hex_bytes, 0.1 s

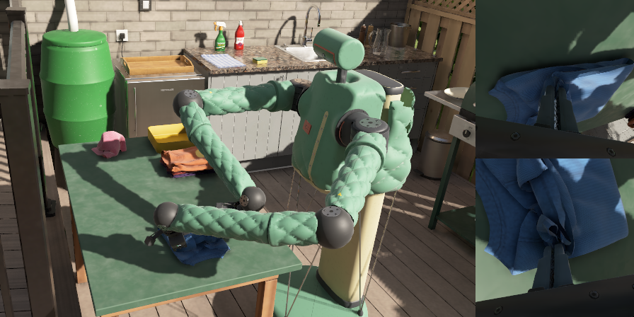R 6 1013 1463, -47 85 22, -37 -42 83, 2. L -132 1013 1390, 14 85 50, -37 -42 83, 3. Base. Camera 1856, 3 44 90, 100 -7 0

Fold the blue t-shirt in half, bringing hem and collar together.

800800800800800800F5D800800800800800800FFF800800800
